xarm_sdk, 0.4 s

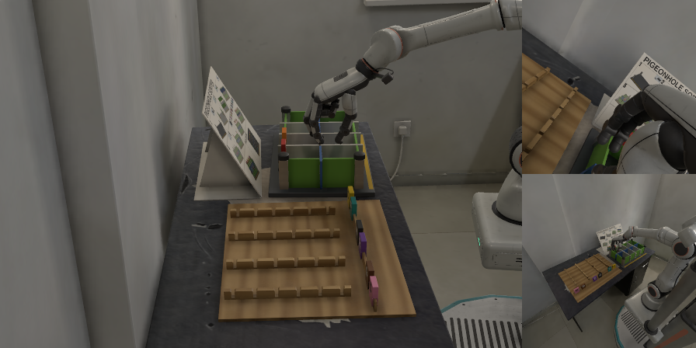R 587 -12 188, 8 0 -100, 99 13 8, 29, tips 21 41 177, 34 91 178, 9 91 178, -14 57 94, -30 56 84. Base. Camera 462 1778 941, 16 -89 -43, -99 -16 -3
arm.set_servo_cartesian([587.4, -11.9, 188.4, 175.2, 0.5, 97.6])
arm.set_gripper_position(178)
arm.move_thumb(20.8, 41.5, 176.7)
arm.move_index(33.9, 91.4, 178.2)
arm.move_middle(8.6, 91.2, 177.7)
arm.move_ring(-13.9, 57.2, 93.7)
arm.move_little(-30.2, 55.8, 84.3)
base.move(0.0, 0.0, 0.0)

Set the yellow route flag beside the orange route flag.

arm.set_servo_cartesian([531.7, 48.4, 157.4, 176.3, 0.2, 99.2])
arm.set_gripper_position(179)
arm.move_thumb(21.0, 41.3, 176.8)
arm.move_middle(8.6, 91.7, 177.7)
arm.move_ring(-14.0, 56.9, 93.1)
arm.move_little(-30.0, 56.2, 83.6)
base.move(-0.1, 0.0, 0.0)
